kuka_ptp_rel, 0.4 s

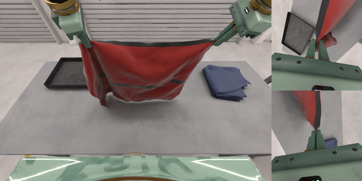R joints 92 61 -63 106 131 -117 -8, 479 -298 1247, 30 17 -94, 95 1 31, 3. L joints 117 41 -93 109 128 -108 27, 474 174 1246, 31 1 -95, -92 -26 -30, 11. Torso joints 428. Base. Head 0 54. Camera 112 0 1455, 58 0 -81, 0 -100 0

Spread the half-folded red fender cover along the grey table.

R: PTP_REL {A1 -0.85, A2 -0.73, A3 -0.35, A4 -1.29, A5 -0.58, A6 0.29, A7 -0.78}
R: GRIP(0.0)
L: PTP_REL {A1 -0.92, A2 -0.51, A3 -0.62, A4 -1.30, A5 -0.53, A6 0.79, A7 -1.21}
L: GRIP(5.1)
SET_torso({t1 34.9})
